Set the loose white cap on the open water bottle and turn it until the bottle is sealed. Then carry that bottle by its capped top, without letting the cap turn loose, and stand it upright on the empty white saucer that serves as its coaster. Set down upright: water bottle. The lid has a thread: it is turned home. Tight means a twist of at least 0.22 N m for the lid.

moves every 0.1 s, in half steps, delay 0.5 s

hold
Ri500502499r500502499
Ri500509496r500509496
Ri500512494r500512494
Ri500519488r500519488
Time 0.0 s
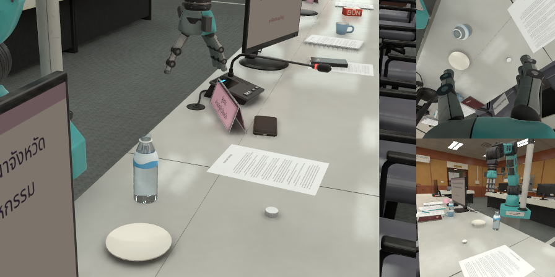C523 R494580533500600501588499548106t500436622i519562623m500562623r481562623

Ri500515490r500515490
Ri500511492r500511492
Ri500506495r500506495
hold
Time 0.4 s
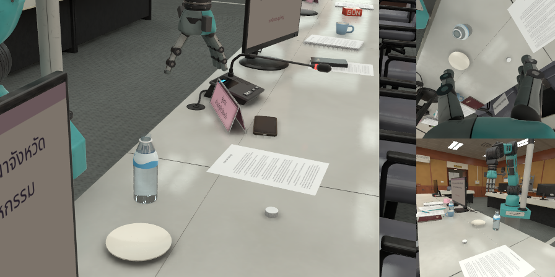C523 R494580533500600501588499548106t500436622i519565622m500562623r481565622

Ri500501499r500501499
R508510496500494500500t500504500m500496500
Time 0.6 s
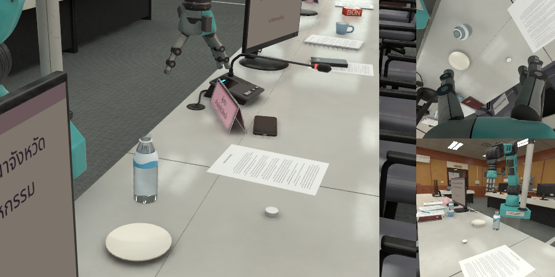C523 R494580533500600501588499548106t500436622i519575617m500562623r481575617

R520526492500486500500t500507500m500493500
R537548485500476500500t500510500m500491500
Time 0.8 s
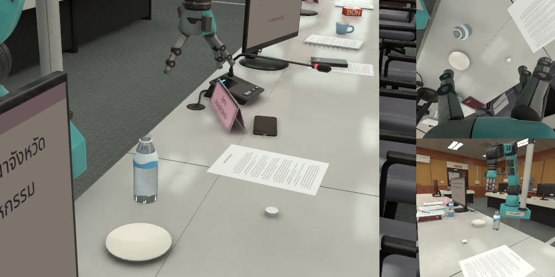C523 R494580533500600501588499548106t500436622i519584611m500562623r481584611

R551568480500466500500t500511499m500490499
R564584474500458500500t500509499m500490499
R572594470500452500500t500508500m500489500
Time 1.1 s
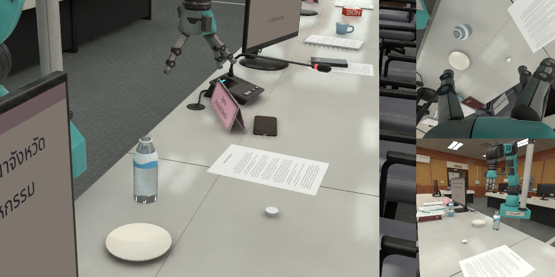C523 R494580533500600501588499548106t500436622i519586609m500562623r481586609

R576600469500450500500t500506500m500489500
R578600470500450500500t500506500m500489500
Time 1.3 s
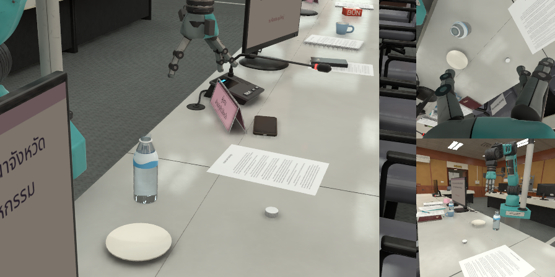C523 R496583532500600501585499553104t500440622i519585610m500558624r481585610

R574598471500448500500t500507500m500489500
R569598473499446497500t500508500m500495500
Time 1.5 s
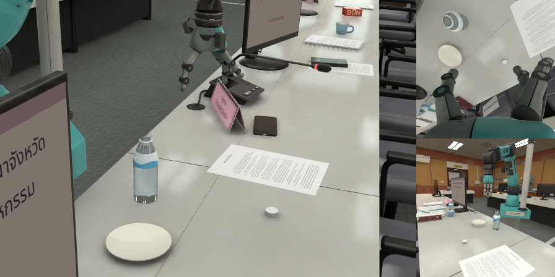C523 R502590530500600501578499563091t500446622i519585610m500552623r481585610

R563598477499448497500t500508500m500495500
R559600482500452500500t500509500
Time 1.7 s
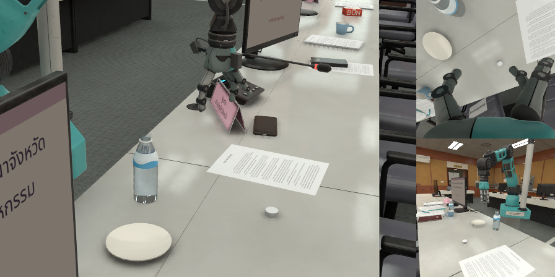C523 R510600527500600501565500576080t500451622i519585610m500545623r481585610

R550600490500458500500t500508500
R539594497501464498500i500501499m500485497r500501499
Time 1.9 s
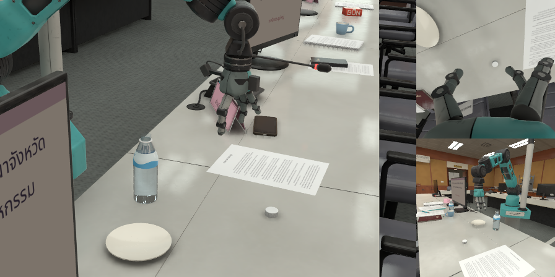C523 R519612524499600501549500587070t500454622i519585610m500539623r481585610

R530574500501470498500t500496499i500502498m500499500r500502498
R519554500500478500500t500498500
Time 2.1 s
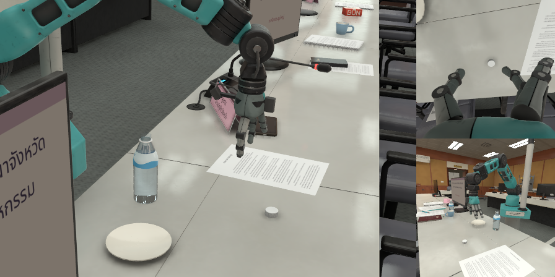C523 R527623521500600500530500595061t500457622i519585610m500534623r481585610

R508528503500488500500t500502499i500502498r500502498
R504512501t500504500i500503498r500503498
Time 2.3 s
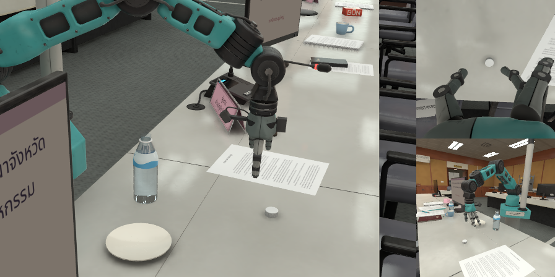C523 R533634518499600500511500599055t500462622i519585610m500532623r481585610

R502502501t500504500
Ri500501499m500501500r500501499
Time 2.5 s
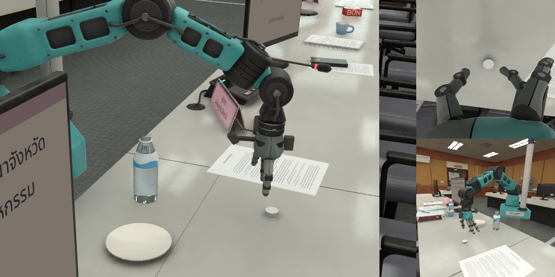C523 R538644518500600500497500600048t500466622i519585610m500528623r481584610

hold
hold
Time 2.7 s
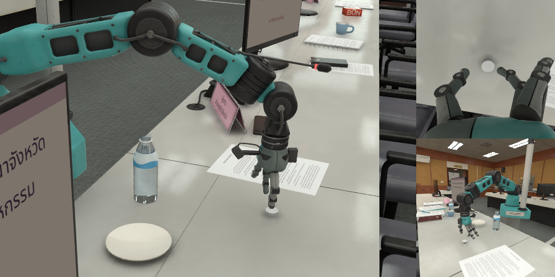C523 R540651518499600500488500599049t500463622i519584610m500527623r481584610

R508516507t500502500m500498500
R515532512t500505500m500495500
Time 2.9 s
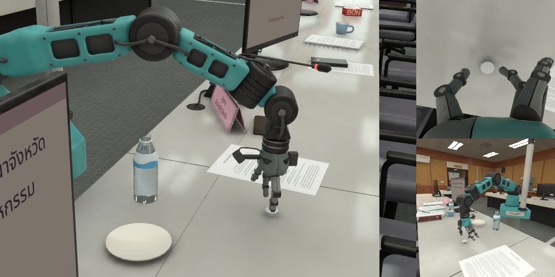C523 R541652518499600500486500599049t500465622i519585610m500530623r481585610

R511536510
R507530505t500505500m500495500
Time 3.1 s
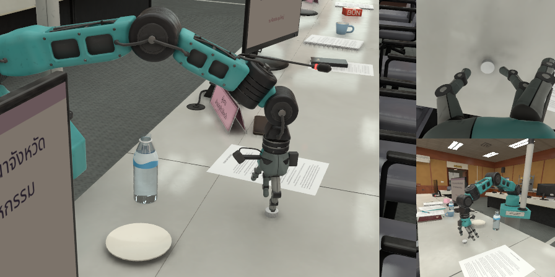C523 R541652518500600500486500599048t500467622i519586609m500530623r481586609

R504518501t500505500m500495500
R500506500t500505500m500495500
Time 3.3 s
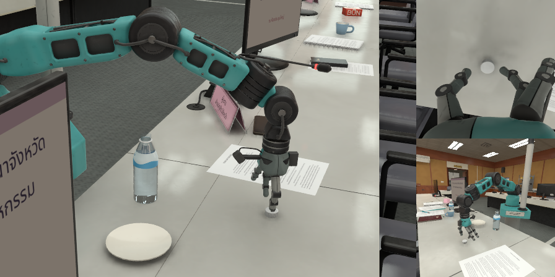C523 R541652518500600500486500599048t500467622i519586609m500530623r481586609

Rt500505500m500495500
R500500500t500506500m500495500
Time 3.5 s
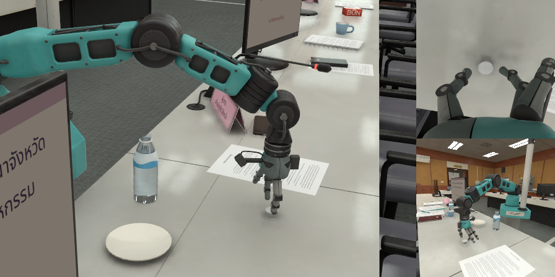C523 R542656520499600500486500599045t500469622i519586609m500529623r481586609

Rt500506500m500495500
Rt500501500m500499500
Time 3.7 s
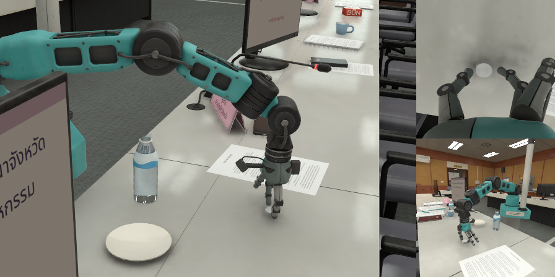C523 R543659520499600500486500599039t500472622i519586609m500526623r481586609

Rt500504499i500499501m500493498r500499501
Rt500507497i500496503m500487495r500496503
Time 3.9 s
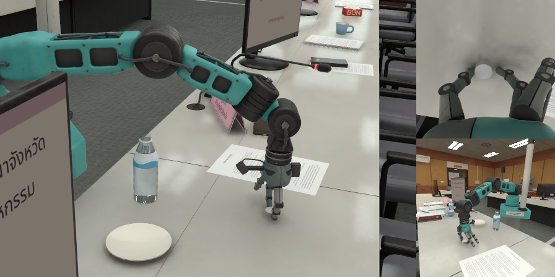C523 R543660520499600500486500599034t500474622i519586609m500523623r481586609

Rt500510496i500495504m500484494r500495504
Ri500495504r500495504
